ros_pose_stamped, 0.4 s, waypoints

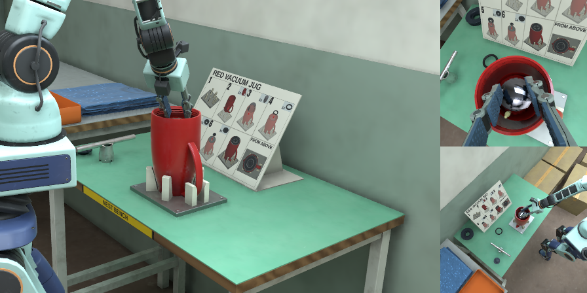R 455 261 960, 40 48 -78, 76 -65 -2, 42. Base. Camera -155 -1174 1391, 44 84 -32, 89 -45 5
pose: {position: {x: 0.4548, y: 0.2611, z: 0.9602}, orientation: {x: -0.859, y: -0.390, z: -0.299, w: 0.145}}
gripper: {position: 0.0424}
base: {forward: 0.0000, left: 0.0000, turn_left: 0.000}

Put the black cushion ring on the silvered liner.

pose: {position: {x: 0.4495, y: 0.2534, z: 1.0135}, orientation: {x: -0.860, y: -0.389, z: -0.298, w: 0.144}}
base: {forward: 0.0000, left: -0.0002, turn_left: 0.000}
